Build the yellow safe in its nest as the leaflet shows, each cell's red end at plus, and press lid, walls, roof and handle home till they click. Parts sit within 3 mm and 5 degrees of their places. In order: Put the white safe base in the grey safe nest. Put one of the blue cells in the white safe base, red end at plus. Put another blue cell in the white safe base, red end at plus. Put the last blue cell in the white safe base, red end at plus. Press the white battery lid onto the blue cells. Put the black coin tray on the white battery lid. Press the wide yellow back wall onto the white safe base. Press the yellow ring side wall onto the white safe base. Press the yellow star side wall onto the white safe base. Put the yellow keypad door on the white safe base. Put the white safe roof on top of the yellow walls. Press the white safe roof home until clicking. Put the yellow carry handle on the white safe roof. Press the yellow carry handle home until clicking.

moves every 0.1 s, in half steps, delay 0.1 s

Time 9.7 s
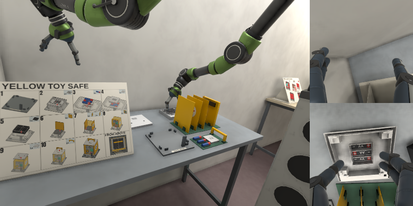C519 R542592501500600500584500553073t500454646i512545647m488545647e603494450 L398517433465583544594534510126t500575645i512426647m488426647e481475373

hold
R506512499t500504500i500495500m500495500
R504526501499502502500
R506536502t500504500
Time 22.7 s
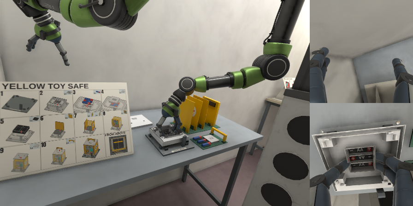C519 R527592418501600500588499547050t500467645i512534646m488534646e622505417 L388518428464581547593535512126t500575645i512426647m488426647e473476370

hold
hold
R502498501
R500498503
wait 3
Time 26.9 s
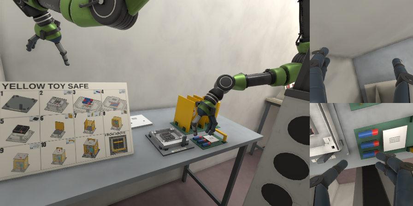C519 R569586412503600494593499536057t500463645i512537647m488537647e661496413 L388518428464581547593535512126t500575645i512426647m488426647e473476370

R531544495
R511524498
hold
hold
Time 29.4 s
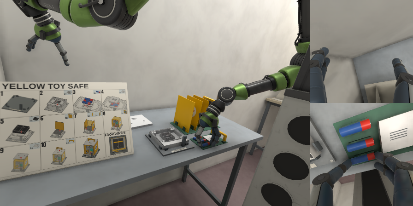C519 R573598411505599491595498531044t500473647i512535649m488534646e660496414 L388518428464581547593535512126t500575645i512426647m488426647e473476370

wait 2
R501482498
R496458499500498500500
R470432504505494503500
R441420510510490507500
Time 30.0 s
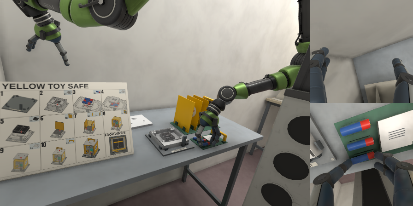C519 R572596411505599491595498531044t500474647i512535649m488534646e661496414 L388518428464581547593535512126t500575645i512426647m488426647e473476370

R406422514510492510500
R381432519507498507500
R362456515502504504500
R354482509497506498500
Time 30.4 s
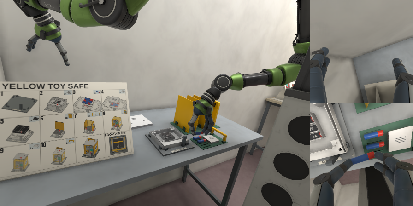C519 R556582413501600496594501534044t500474647i512535649m488534646e652500415 L388518428464581547593535512126t500575645i512426647m488426647e473476370

R360514501493506493500
R373536496491504489500
R410550495
R449550496497502493500
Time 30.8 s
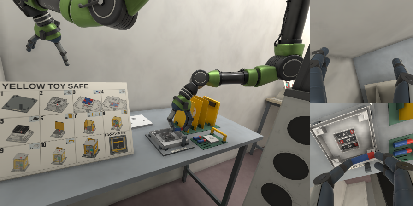C519 R536583413504600493595498532044t500474647i512535649m488534646e633504417 L388518428464581547593535512126t500575645i512426647m488426647e473476370

R484536498
R498518499
hold
hold
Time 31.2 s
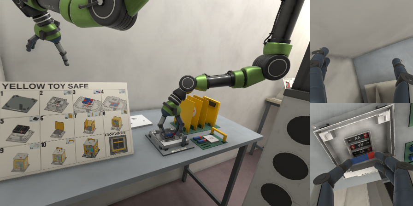C519 R529590413508599492595495531044t500474647i512535649m488534646e623505417 L388518428464581547593535512126t500575645i512426647m488426647e473477370

hold
hold
R500502500501500498500
R498506499503502495500
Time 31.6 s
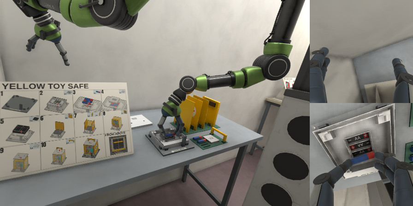C519 R529590413507599492595495531044t500474647i512535649m488534646e623505417 L388518428464581547593535512126t500575645i512426647m488426647e473476370

R498508499505504493500
R498510499505504493500
R500512500
R501514498
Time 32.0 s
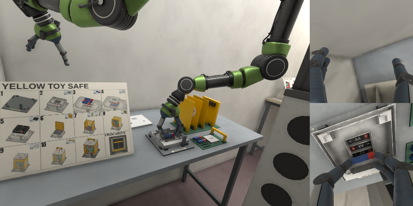C519 R528592413511599494595491529044t500474647i512535649m488534646e620505417 L388518428464581547593535512126t500575645i512426647m488426647e473476370

R503514500
R503514500
R503498500
hold
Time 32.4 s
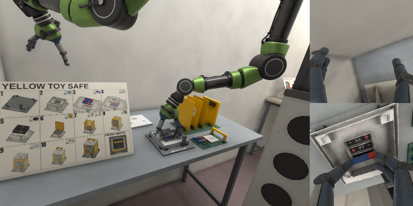C519 R528594413511599494595491529043t500475647i512536649m488534646e619504417 L388518428464581547593535512126t500575645i512426647m488426647e473476370

hold
hold
hold
hold
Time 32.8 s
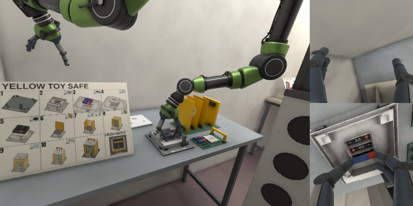C519 R528593413511599494595491529043t500475647i512536649m488534646e619505417 L388518428464581547593535512126t500575645i512426647m488426647e473476370

R503500500t500504499i500491499
R503502500t500502500i500497500
R503500500t500499500i500501500
R503494500t500498500i500502500m500502500
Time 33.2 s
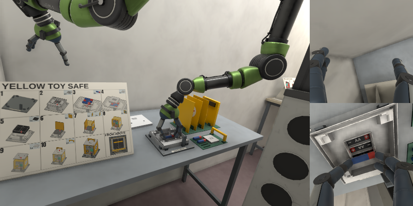C519 R528593413511599494595491529044t500475647i512536649m488534646e619504417 L388518428464581547593535512126t500575645i512426647m488426647e473476370

R506472502503492500500t500496500i500503500m500504500
R513450506506478499500t500496500i500504500m500505500
R524438515514444498500t500488499i500505499m500508500
R538444522520412497500t500490498i500500498m500504500
